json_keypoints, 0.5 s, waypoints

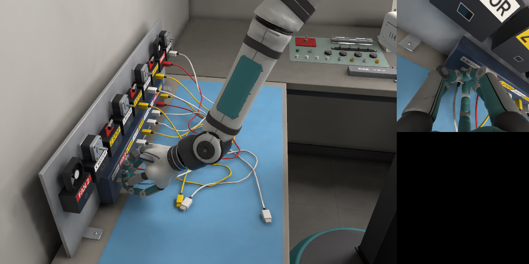R 808 17 57, 78 -29 -56, -49 -83 -26, 7, tips 0 -9 143, 7 -2 141, 6 9 143, -2 15 144, -11 -11 144. Camera 723 708 688, -10 -80 -59, -99 14 -1
{"arm": {"points": [714.7, 52.0, 124.1, 814.9, 28.6, 60.8, 801.3, 5.8, 53.7], "thumb": [0.0, -8.8, 142.8], "index": [7.4, -1.8, 141.2], "middle": [6.5, 8.6, 143.0], "ring": [-2.4, 15.4, 143.7], "little": [-11.5, -10.9, 144.3]}}

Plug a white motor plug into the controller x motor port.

{"arm": {"points": [720.0, 49.8, 124.3, 819.6, 25.3, 60.7, 807.4, 4.9, 54.3], "thumb": [0.0, 5.7, 132.7], "index": [-12.1, 4.0, 125.4], "middle": [-7.5, -10.4, 125.0], "ring": [5.8, -11.3, 124.7], "little": [8.4, 8.9, 126.7]}}
